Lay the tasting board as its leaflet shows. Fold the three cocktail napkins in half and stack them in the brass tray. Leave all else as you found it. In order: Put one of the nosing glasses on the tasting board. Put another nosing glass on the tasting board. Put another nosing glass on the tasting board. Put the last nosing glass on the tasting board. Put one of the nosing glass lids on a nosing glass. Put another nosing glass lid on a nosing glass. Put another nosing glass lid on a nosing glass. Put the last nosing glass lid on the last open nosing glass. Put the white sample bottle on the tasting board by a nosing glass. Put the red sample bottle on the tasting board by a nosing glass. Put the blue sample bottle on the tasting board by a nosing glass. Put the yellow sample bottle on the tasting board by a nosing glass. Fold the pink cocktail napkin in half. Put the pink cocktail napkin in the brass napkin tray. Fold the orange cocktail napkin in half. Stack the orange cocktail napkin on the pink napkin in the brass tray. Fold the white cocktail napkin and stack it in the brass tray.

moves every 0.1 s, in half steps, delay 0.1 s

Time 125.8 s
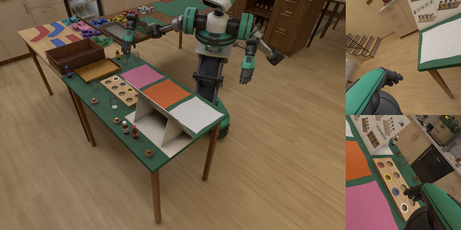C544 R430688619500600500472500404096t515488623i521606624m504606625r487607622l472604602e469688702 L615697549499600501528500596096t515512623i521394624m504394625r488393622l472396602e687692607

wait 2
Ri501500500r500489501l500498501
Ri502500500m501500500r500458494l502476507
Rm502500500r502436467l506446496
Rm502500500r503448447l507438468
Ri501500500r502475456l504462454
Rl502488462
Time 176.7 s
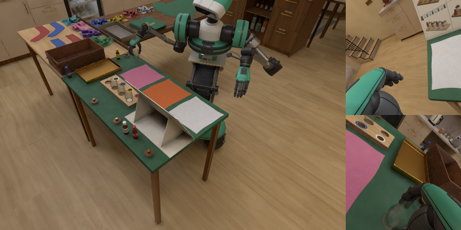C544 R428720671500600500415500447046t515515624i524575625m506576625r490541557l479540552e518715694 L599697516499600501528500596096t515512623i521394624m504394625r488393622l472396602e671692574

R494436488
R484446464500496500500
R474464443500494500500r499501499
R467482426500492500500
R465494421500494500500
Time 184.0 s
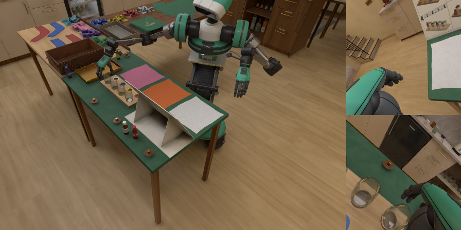C544 R387712584500600501432500426074t515502624i524591625m506591625r490540566l478539560e452687667 L599697516499600501528500596096t515512623i521394624m504394625r488393622l472396602e671692574

R515442547498514499500
R515468556500516500500
R509486536
hold
R500500500
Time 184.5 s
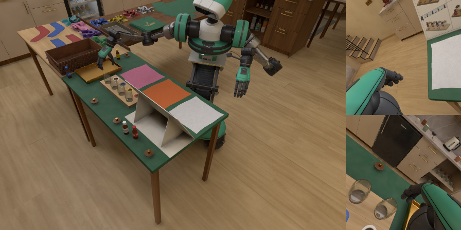C544 R390704592500600499426499432074t515502624i524591625m506591625r490540566l478539560e454690670 L599697516499600501528500596096t515512623i521394624m504394625r488393622l472396602e671692574

hold
R506500520500506500500t500506500i500494500m500494500
R518500560500516500500t500511500i500489500m500489500
R526502590500524500500t500512500i500488500m500488500
R529502601500528500500t500511500i500488500m500488500
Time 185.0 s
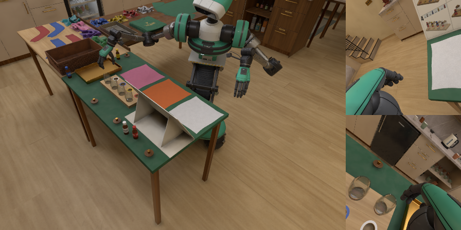C544 R392704599500600500422499438060t515509624i524583625m506584625r490540566l478539560e460696674 L599697516499600501528499596096t515512623i521394624m504394625r488393622l472396602e671692574

R529502601501528498500t500510500i500495500m500493500e551536542
R529502601503526499500t500508500i500495500m500495500
R527500600503526499500t500502500i500496500m500496500
R529502601503528499500t500499500i500499500m500499500
R529502601501528498500t500504499i499497499m500497499r500500499l501500499
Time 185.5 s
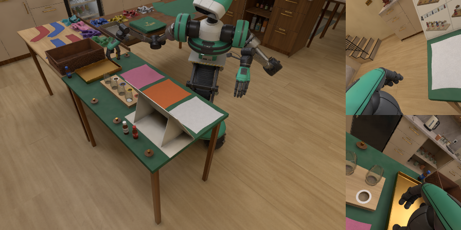C544 R399704627499600499408499460038t515520624i524573625m506573625r490540566l478539560e473705684 L599697516499600501528499596096t515512623i521394624m504394625r488393622l472396602e671692574

R530502599501526498500t500502500i500499500m500499500r500500499l501500500
R528500598503526499500t500503500i500498500m500498500
R528500598503526499500t501507499i500495500m500496500r500500498l500501498e551512529
R529502601501528498500t500499500i500500501m500501500r500500501l500501500
R527502602501528498500t500498500i500501500r500500501l500500501
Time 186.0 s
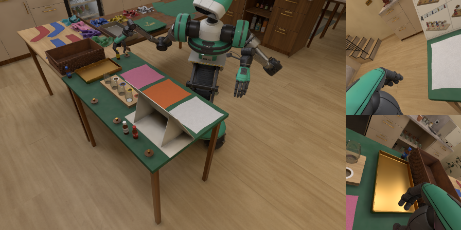C544 R405705650500600500402500480029t515525624i524569625m506570625r490540565l479539558e487710690 L599697516499600501528499596096t515512623i521394624m504394625r488393622l472396602e671692574

R522506602502526501500
R511510601502524501500m500501500
R501518600501522498500
R493522599501520498500
R488532590502516501500
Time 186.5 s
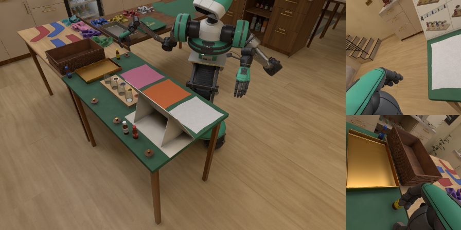C544 R408708675500600499400500502035t515522624i524572625m506572625r490540566l479539560e496712693 L599697516499600501528500596096t515512623i521394624m504394625r488393622l472396602e671692574

R489544573502514501500
R493554548
R497554521500504500500
R498544504
R500530500
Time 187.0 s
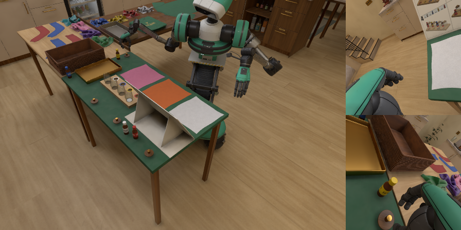C544 R406720688500600499401500510035t515522624i524572625m506572625r490540566l479539560e503714692 L599697516499600501528500596096t515512623i521394624m504394625r488393622l472396602e671692574

R500516500
R500508500
hold
hold
hold
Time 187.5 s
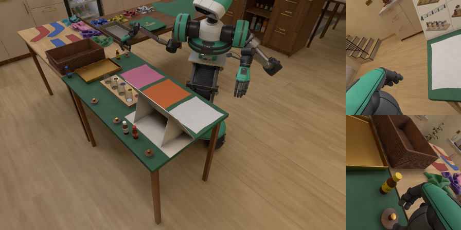C544 R406723688500600500401500510035t515522624i524572625m506572625r490540566l479539560e504715692 L599697516499600501528500596096t515512623i521394624m504394625r488393622l472396602e671692574

R500502500
R498504499
R496512498502500501500
R495518497
R496526498
R497528501
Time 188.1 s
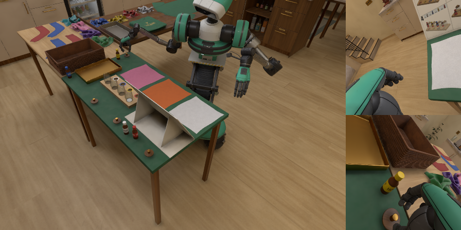C544 R405727688500600500401500510035t515522624i524572625m506572625r490540566l479539560e505716691 L599697516499600501528500596096t515512623i521394624m504394625r488393622l472396602e671692574

R499528502
R500524500
R500516500
R500510500
hold
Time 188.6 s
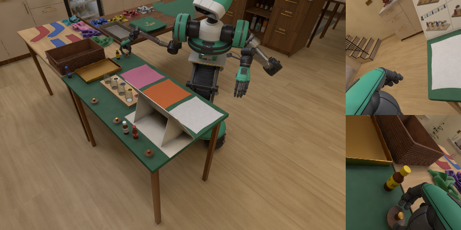C544 R405732688500600500401500510035t515522624i524572625m506572625r490540566l479539560e506717690 L599697516499600501528500596096t515512623i521394624m504394625r488393622l472396602e671692574

hold
hold
Rt500505500i500495500m500496500
R500500500
Rm500496500
Rt500503500i500495500m500496500
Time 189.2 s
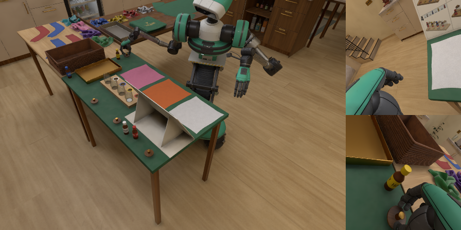C544 R405732688500600500401500510027t515526624i524567625m506569625r490540566l479539560e507717690 L599697516499600501528500596096t515512623i521394624m504394625r488393622l472396602e671692574

Rt500503500i500495500m500496500
Rt500503500i500495500m500496500
Rt500504500i500495500m500495500
Rt500504500i500495500m500496500
Ri500495500m500495500
